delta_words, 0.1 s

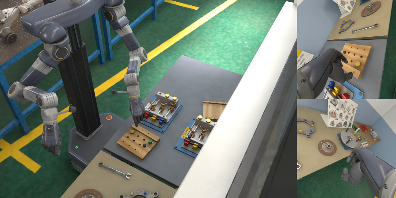R -425 1137 806, 0 100 0, 9 0 -100, 10, tips 18 29 106, 18 65 108, 6 43 74, -10 40 66, -21 39 59. L -92 1269 1083, 0 100 0, -26 0 97, 22, tips 16 -21 124, 16 -72 125, 6 -44 74, -10 -40 66, -22 -39 60. Base. Camera 1358, -1 71 70, 100 2 0

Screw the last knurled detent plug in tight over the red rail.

R right 0 open 1t500500500i500500500m500500500r500500500l501500500 L left 16 down 17 near 20 ccw 7 close 1t500500500i500500500m500500500r500500500l500500500 B500500500
